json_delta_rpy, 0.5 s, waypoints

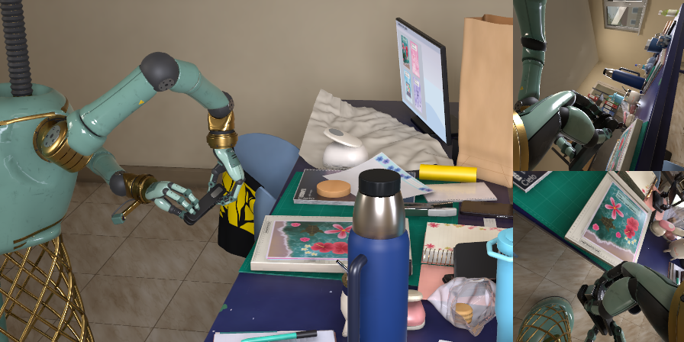R 386 -203 112, -34 44 -83, 38 -74 -55, 15, tips 13 24 104, 18 50 105, 3 52 105. L 312 -214 91, 48 -69 -55, 5 64 -76, 19, tips 13 -25 104, 18 -56 105, 3 -58 105. Camera -452 -1695 773, 50 80 -34, 84 -54 -3

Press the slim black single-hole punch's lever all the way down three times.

{"right": {"position": {"x": -0.8, "y": -0.5, "z": -0.1}, "rotation": {"roll": -0.4, "pitch": 0.4, "yaw": 0.0}, "grip": 0.00, "thumb": {"thumb_x": 1.2, "thumb_y": 25.2, "thumb_z": -9.4}, "index": {"index_x": -0.7, "index_y": -12.0, "index_z": -4.8}, "middle": {"middle_x": 0.5, "middle_y": -11.6, "middle_z": -5.6}}, "left": {"position": {"x": 0.3, "y": -4.6, "z": 5.3}, "rotation": {"roll": 0.6, "pitch": -0.6, "yaw": 0.0}, "grip": 0.27, "thumb": {"thumb_x": -0.8, "thumb_y": 1.9, "thumb_z": -0.4}, "index": {"index_x": -0.8, "index_y": -2.3, "index_z": -0.7}, "middle": {"middle_x": 0.0, "middle_y": -2.0, "middle_z": -0.6}}}
